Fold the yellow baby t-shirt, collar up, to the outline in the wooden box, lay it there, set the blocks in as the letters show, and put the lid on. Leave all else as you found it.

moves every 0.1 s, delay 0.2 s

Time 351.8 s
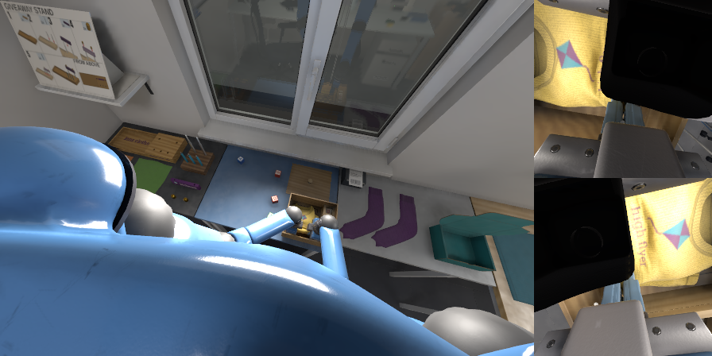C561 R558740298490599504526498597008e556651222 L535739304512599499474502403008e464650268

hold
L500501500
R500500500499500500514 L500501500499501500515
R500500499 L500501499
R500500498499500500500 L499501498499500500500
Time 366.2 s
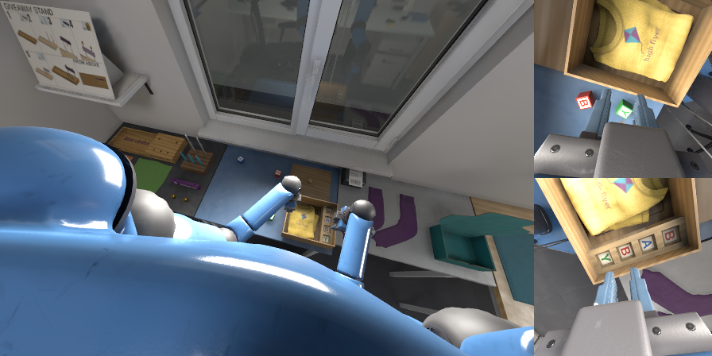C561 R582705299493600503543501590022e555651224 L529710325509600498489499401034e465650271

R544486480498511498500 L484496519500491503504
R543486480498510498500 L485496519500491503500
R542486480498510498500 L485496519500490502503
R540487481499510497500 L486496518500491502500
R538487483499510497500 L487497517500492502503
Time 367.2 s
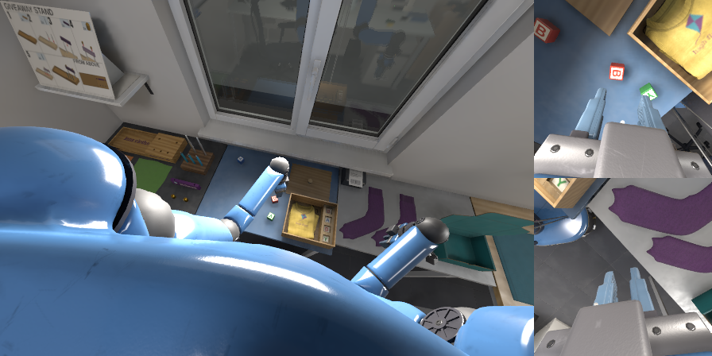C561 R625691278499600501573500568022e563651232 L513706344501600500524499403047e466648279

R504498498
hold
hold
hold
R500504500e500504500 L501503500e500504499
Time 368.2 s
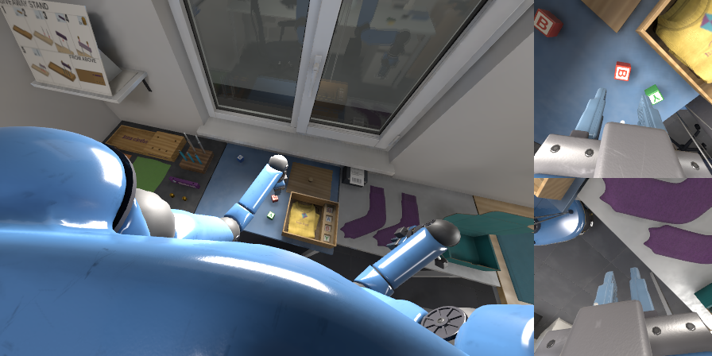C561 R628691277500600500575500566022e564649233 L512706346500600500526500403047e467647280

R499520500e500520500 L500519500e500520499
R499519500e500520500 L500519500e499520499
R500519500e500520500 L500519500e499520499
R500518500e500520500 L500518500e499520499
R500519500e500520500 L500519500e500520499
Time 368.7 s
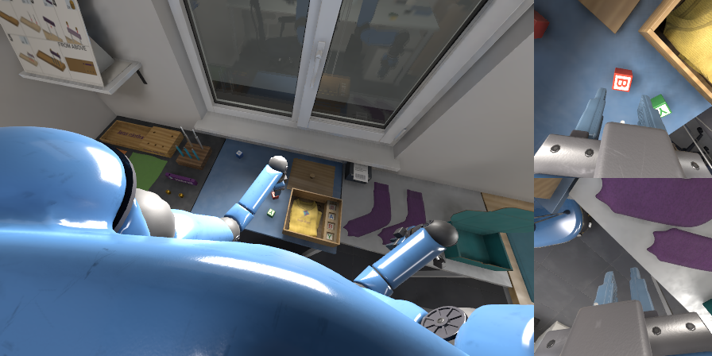C561 R628692277500600500575500566022e564650233 L512707346500600500526500403047e467648280

R500519500e500520500 L500519500e500520499
R500515500e501520501 L500515500e500520499
R500507500e501514501 L500507500e500514499
hold
hold
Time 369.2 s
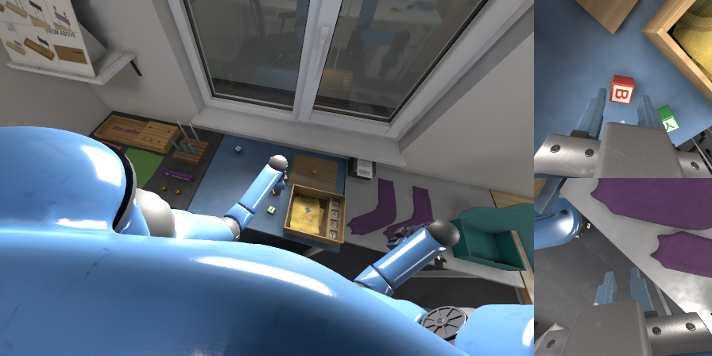C561 R628691277500600500575500566022e564649233 L512706346500600500526500403047e467647280

hold
hold
L499506501500499500500
L499512501500498500500
L499514501
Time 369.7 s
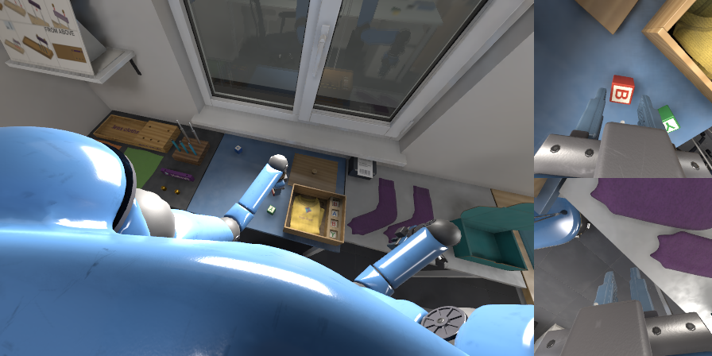C561 R628690277500600500575500566022e564650233 L512706346500600500526500403047e467648280

L499512501
L500508500
L500505500
hold
hold
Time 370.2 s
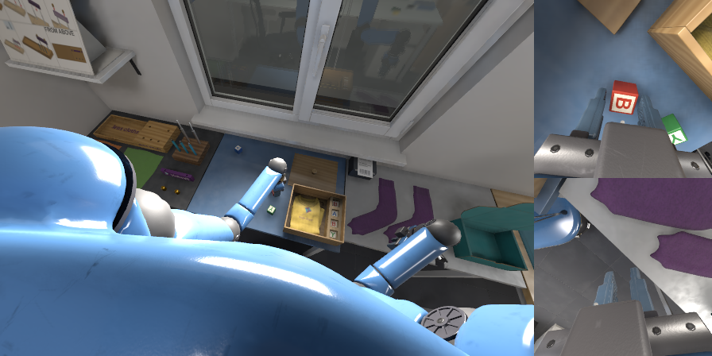C561 R628690277500600500575500566022e564650233 L512712346500600500527500404047e467648280

L500500500501500500492
hold
L500500499500500500500
hold
hold
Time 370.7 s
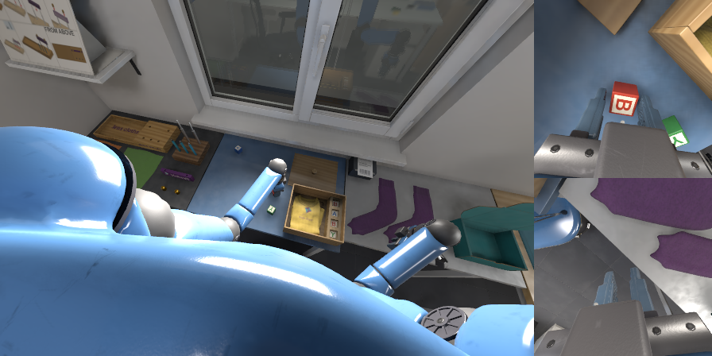C561 R628690277500600500575500566022e564650233 L512712346500600501527501404047e466648280

hold
L500499500500500500492
hold
L500500500500500500492
hold
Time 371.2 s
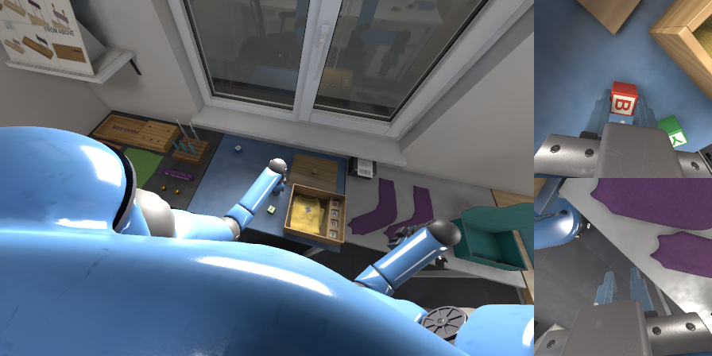C561 R628690277500600500575500566022e564650233 L512712346500600500527500404034e466648280

L500500500500500500492
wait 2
L499495500
L499491500
L500488500500498500500
L500485500500495500500
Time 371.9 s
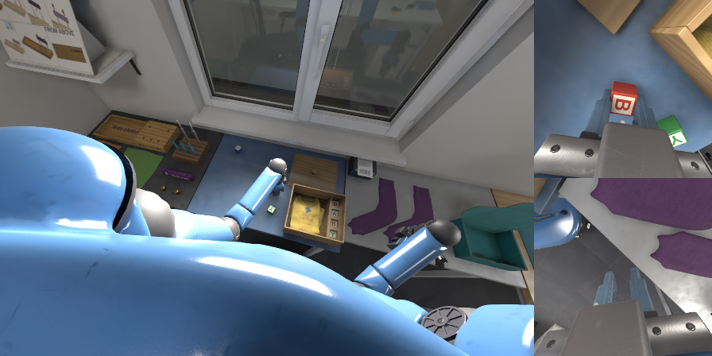C561 R628690277500600500575500566022e564650233 L512711346500600500527500404033e466648280

L500482500500489500500
L500481499499484500500
L500481499499483500500
L501480500500483500500
L503479499500483500500
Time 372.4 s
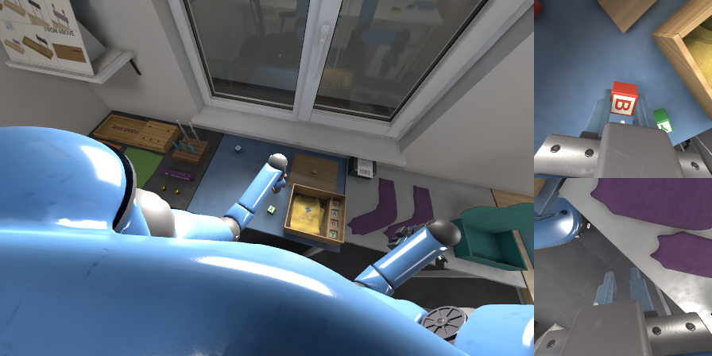C561 R628690277500600500575500566022e564650233 L512702346500600500545500411033e466648280

L505480497500482500500
L507481495500482500500
L509482493500483500500
L512484492500483500500
L514486491500483500500
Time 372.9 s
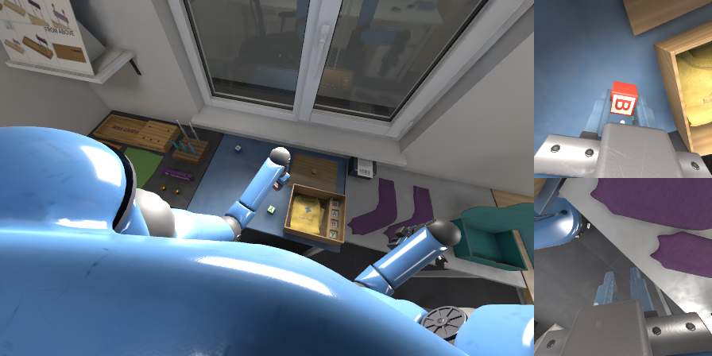C561 R628690277500600500575500566022e564650233 L514692345500600500570500428033e468648281

L516490489499483500500
L518494488499483500500
L519497487500482500500
L520499486500482500500
L522500485500483500500
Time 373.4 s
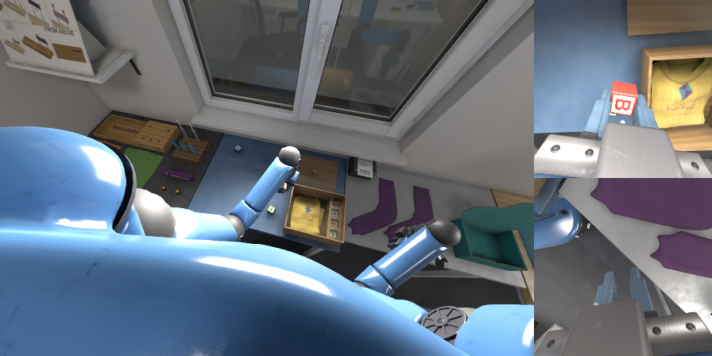C561 R628690277500600500575500566022e564650233 L522685339500600500589500455033e471647281

L523500485500483499500
L524500484500482499500
L524500484500482500500
L525499483500483500500
L525500483500483500500
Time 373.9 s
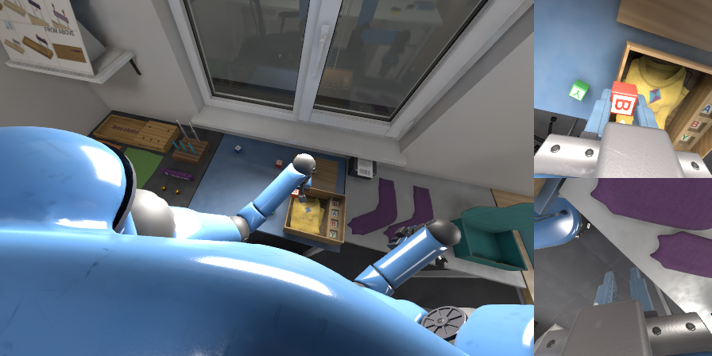C561 R628690277500600500575500566022e564650233 L536685330500600500600500491033e477646280

L525500483500483499500
L526499483500482499500
L525499483500482500500
L525500483500483500500
L525500483499483499500
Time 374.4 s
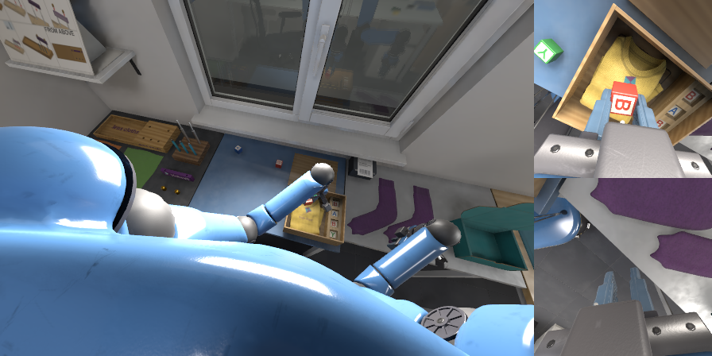C561 R628690277500600500575500566022e564650233 L548685322500600500598500521033e482645280

L524499484499482499500
L523499484500482500500
L522499485500483500500
L521500486500483500500
L520500486500482499500
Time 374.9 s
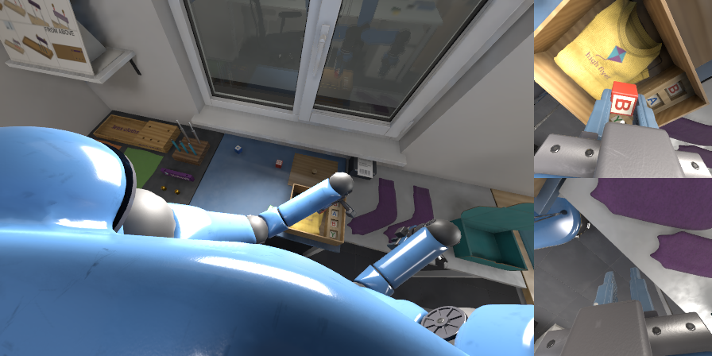C561 R628690277500600500575500566022e564650233 L563685312500600500584500555033e492641279

L518499487500482499500
L516499489500483500500
L514500490500483500500
L513500492500483500500
L511500493500483500500
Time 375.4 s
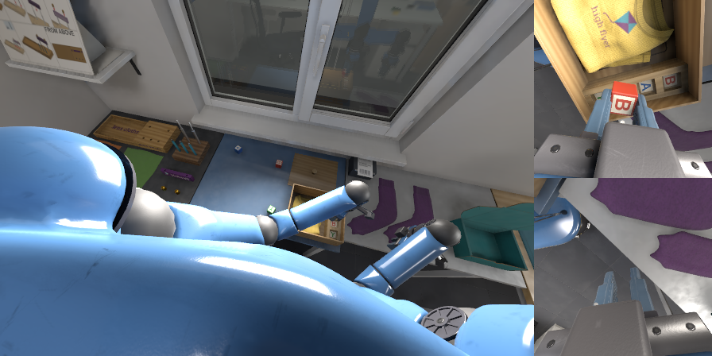C561 R628690277500600500575500566022e564650233 L572685305500600500564500577033e498638278

L509499494500482499500
L505499496500482499500
L503499498500484500500
L501500499500491500500
L500500499500497500500
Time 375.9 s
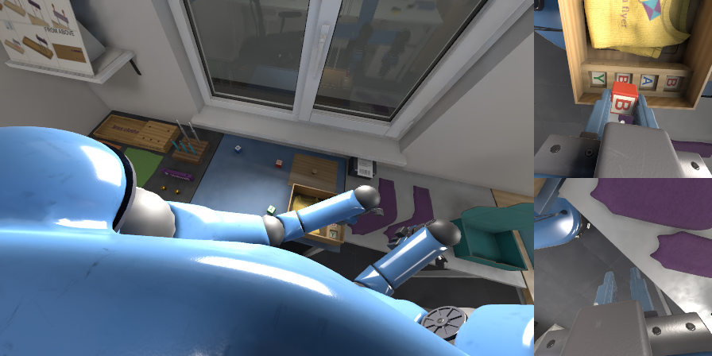C561 R628690277500600500575500566022e564650233 L578685302500600500532500595033e502636278

hold
L500499500
hold
hold
L501507500
L502516500
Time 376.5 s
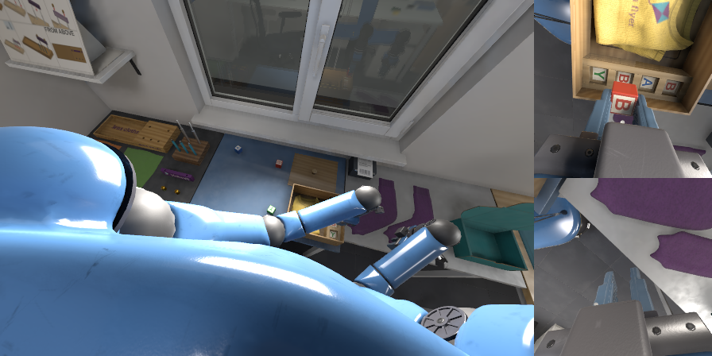C561 R628690277500600500575500566022e564650233 L578685302500600500526500597033e502636278

L502520501
L502520501
L501517501
L500512500
L499506500
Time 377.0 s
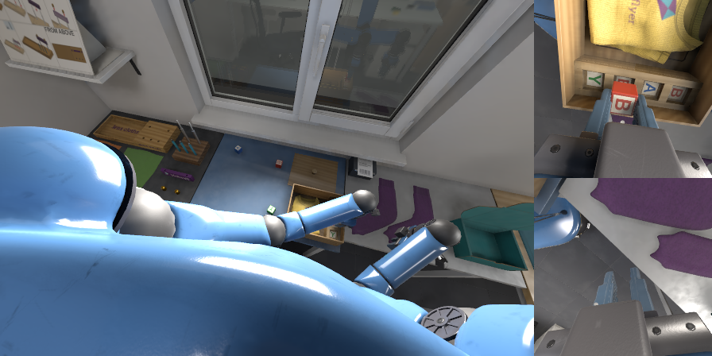C561 R628690277500600500575500566022e564650233 L579695302500600500526500596033e503635278

hold
hold
hold
L500501499
L500503499
L500504500
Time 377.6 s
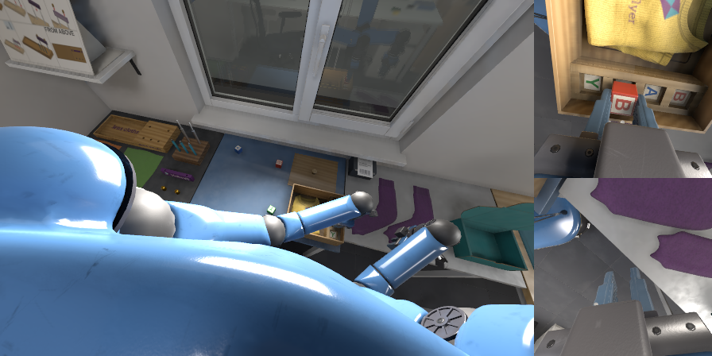C561 R628690277500600500575500566022e564650233 L579697302500600500526500596033e503635278

L500504500
L500504500
L500504500
L500504500
L500504500
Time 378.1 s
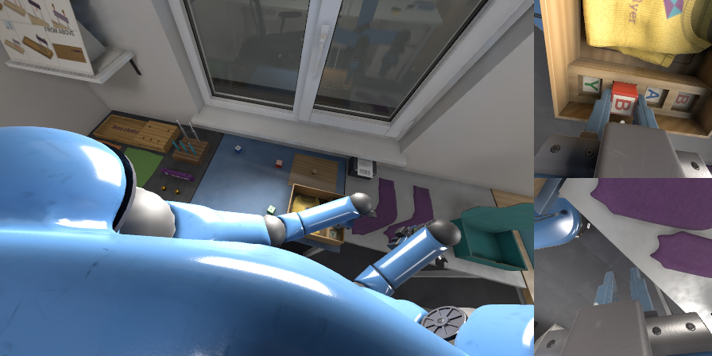C561 R628690277500600500575500566022e564650233 L579699302500600500526500596033e503635278

L500504500
L500503500
L500504500
L500500500
hold
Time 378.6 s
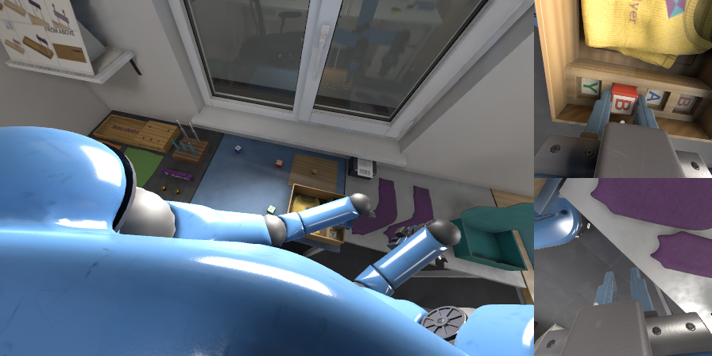C561 R628690277500600500575500566022e565650233 L580701302500600500526500596033e504635278

hold
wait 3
L500500500500500500510
L500500500500500500506
hold
hold
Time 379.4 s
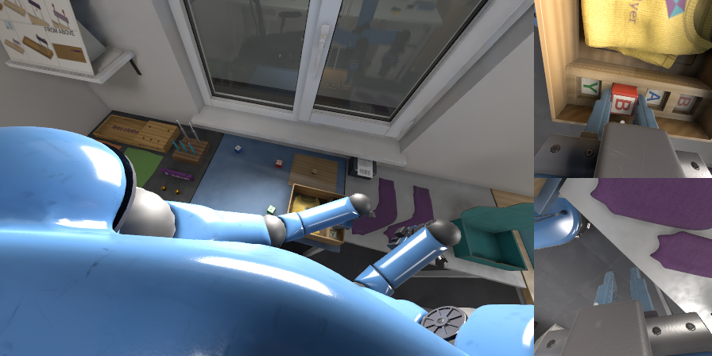C561 R628690277500600500575500566022e564650233 L579701302500600500526500596033e503635278

hold
L500499500
L500495500
L500488500
L500481500
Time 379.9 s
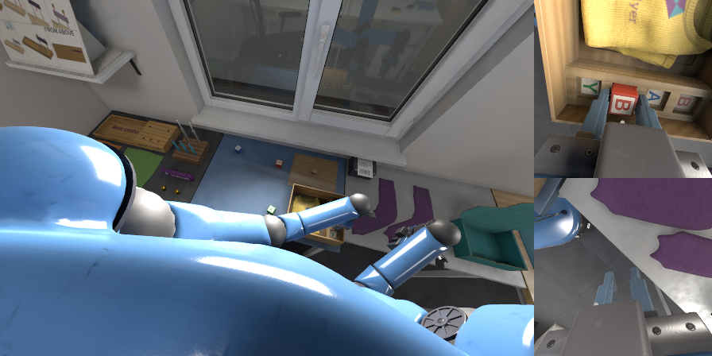C561 R628690277500600500575500566022e564650233 L579700302500600500526500596039e503635278

L500475500
L500478499
L500489499
hold
hold
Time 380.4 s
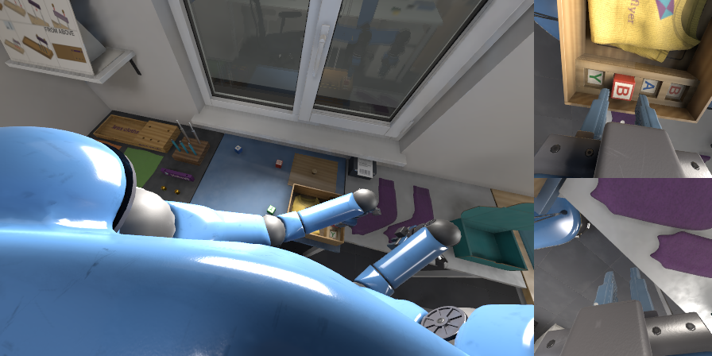C561 R628690277500600500575500566022e564650233 L579690302500600500526500596039e503635278

L497500501500501500500
L494499502500502500503
L489499503500503500500
L485500503500503500504
L480501505500502500500
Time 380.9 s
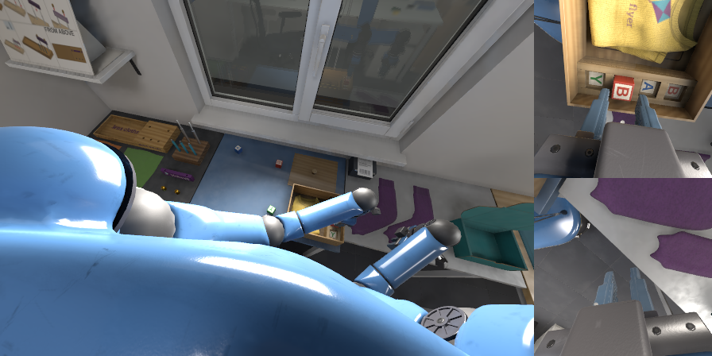C561 R628690277500600500575500566022e564650233 L577690303500600500529500596039e501637278

L477500506500502500505
L474500507500503501500
L471500508500503501500
L467500508500503500500
L465500508500503500503
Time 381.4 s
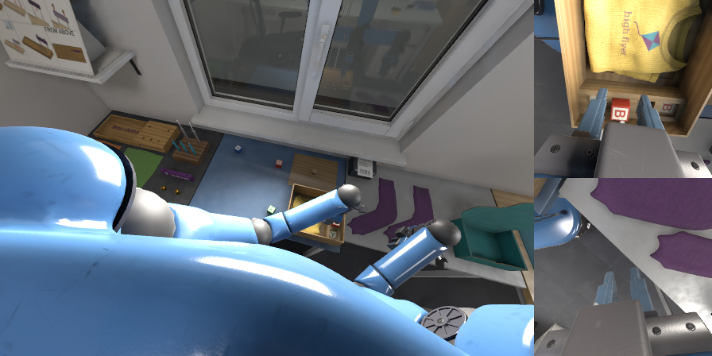C561 R628690277500600500575500566022e564650233 L564690306500600500534500594044e490642277

L464500509500503500500
L463500510500503500500
L462500509500502501500
L462500509500502501500
L463500510500503500500
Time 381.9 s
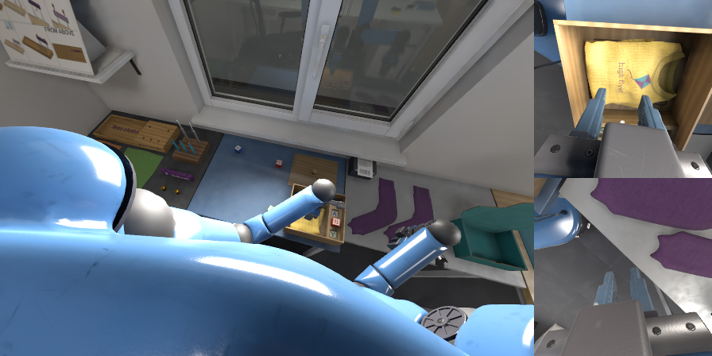C561 R628690277500600500575500566022e564650233 L546690311501600500538500592047e478647274

L463500510500503500500
L464500509500503501500
L466500508500503501500
L468500508500503501500
L470501508500502500500
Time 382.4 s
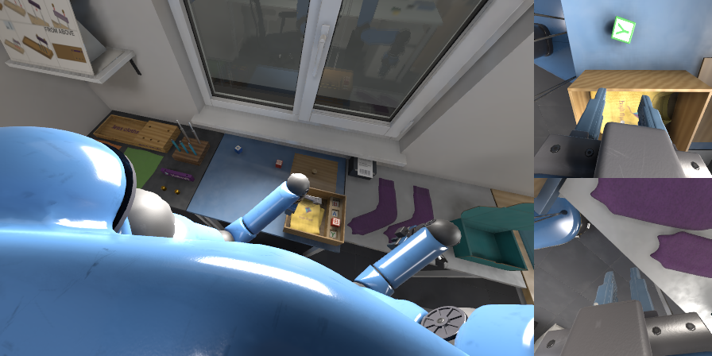C561 R628690277500600500575500566022e565650233 L523690316500600500544500590047e462650268

L473505507500502500500
L477510506501503501500
L481516505501503501500
L485520504500503500500
L490520502500503500500
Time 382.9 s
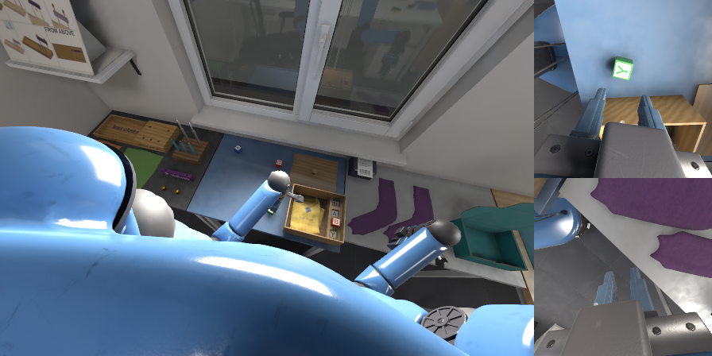C561 R628690277500600500575500566022e564650233 L510694320500600500548500588047e455651263

L494519501
L497518501500501500500
L499516500
L500509500
L500503500
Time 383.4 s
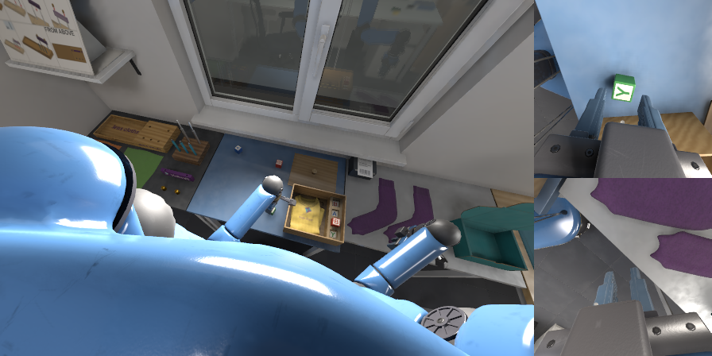C561 R628690277500600500575500566022e564650233 L506705321500600500551500586047e453651261

hold
hold
L501506500
L501512501500501500500
L501513501
L501512501500500500492
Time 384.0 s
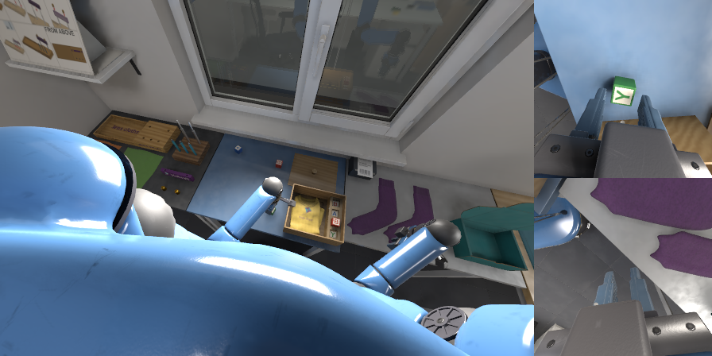C561 R628690277500600500575500566022e564650233 L506707321500600500551500586047e453651261

L500508500
L500503500
L500501500
hold
hold
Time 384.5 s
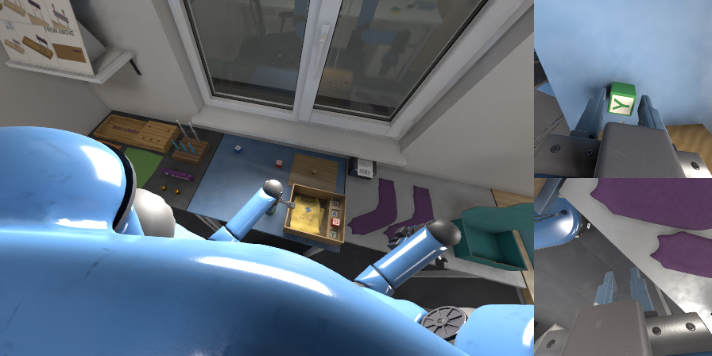C561 R628690277500600500575500566022e564650233 L507712321500600500552500586040e454651261

L500499500500500500492
hold
L500500500500500500492
hold
L500500500500500500492
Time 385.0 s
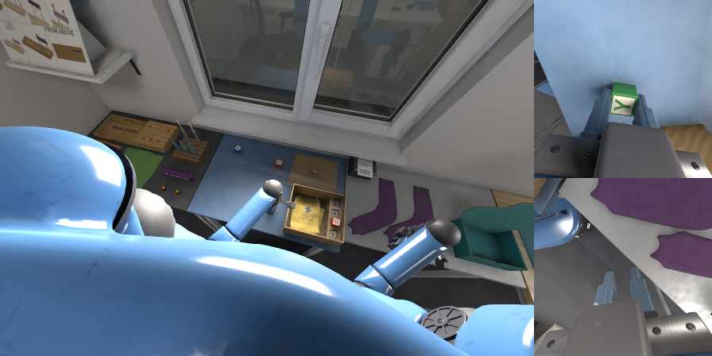C561 R628690277500600500575500566022e564650233 L507712321500600500552500586034e453651261

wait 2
L500495500501500500500
L500491500501501500500
L500486500500504500500
L500481500500508500500
L500478500500513500500
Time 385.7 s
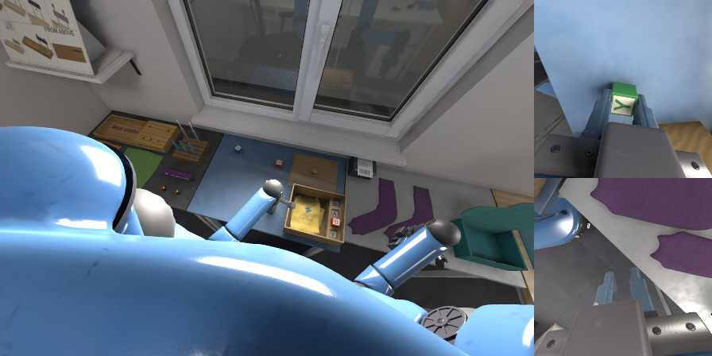C561 R628690277500600500575500566022e564650233 L507709321500600501553500585033e453651261

L500476499500517500500
L500475500500518500500
L500476500500518501500
L500478500500518501500
L500479500500518500500
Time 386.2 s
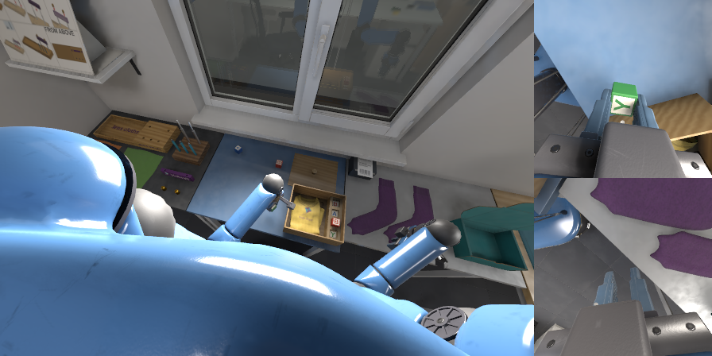C561 R628690277500600500575500566022e564650233 L507697321500600501574499567033e454651262

L500481500499518500500
L500484500499518500500
L500489500500518500500
L500493500500517500500
L500497500500510500500
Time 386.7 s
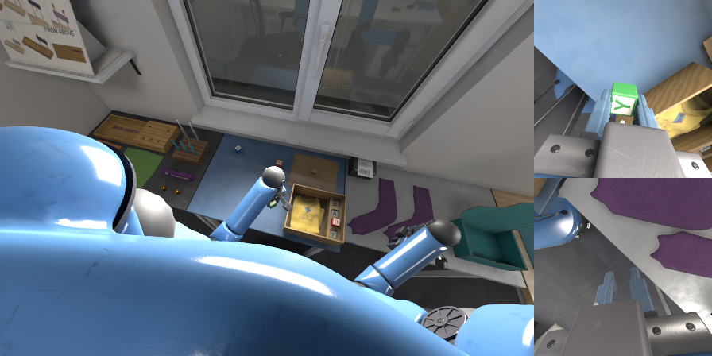C561 R628690277500600500575500566022e564650233 L507687321500600500591500540033e455651264

hold
hold
B500500499
B500500489
B500500472
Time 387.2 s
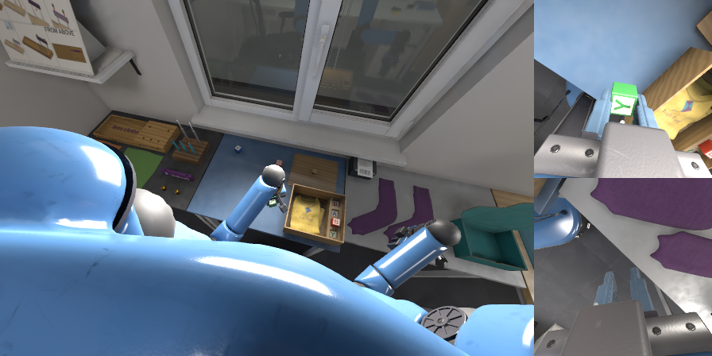C561 R628690277500600500575500566022e564650233 L507685321500600500597500525033e456651264

B500500455
B500500446
B500500447
B500500455
B500500471
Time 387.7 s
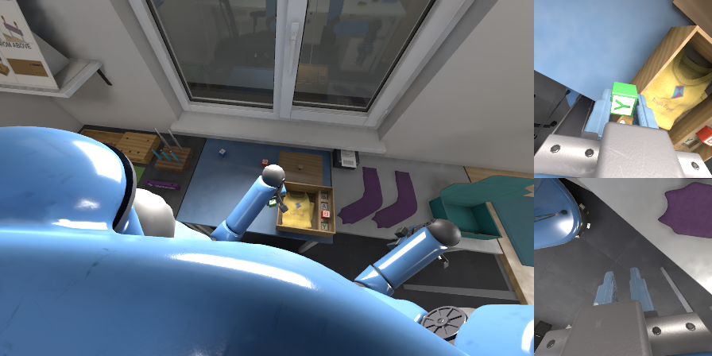C561 R628690277500600500575500566022e564650234 L507685321500600500597500525033e455651263

B500500489
hold
hold
hold
hold
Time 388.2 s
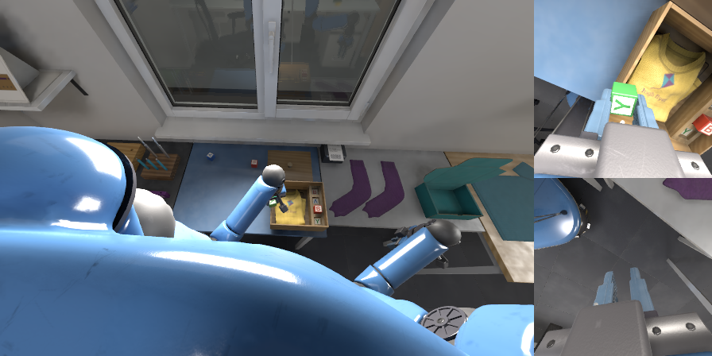C561 R628690277500600500575500566022e565650233 L507685321500600500597500525033e456651264

L501499499500507500500
L503500499500514500500
L505500499500516500500
L507500498500516500500
L510499497500516500500
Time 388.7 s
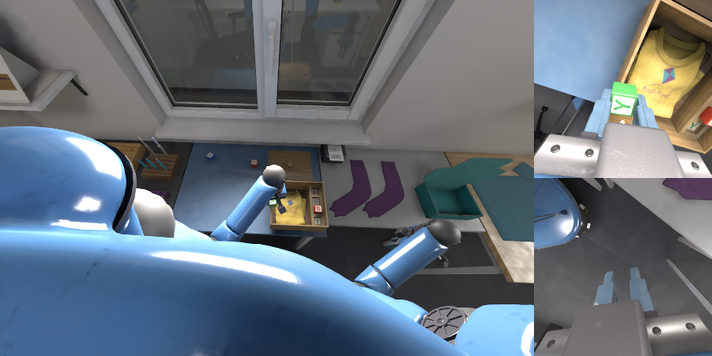C561 R628690277500600500575500566022e564650233 L508685321500600500599500512033e456651264

L512499496500516500500
L514500495500516500500
L516500495500517500500
L519499494500517500500
L520500494500516500500
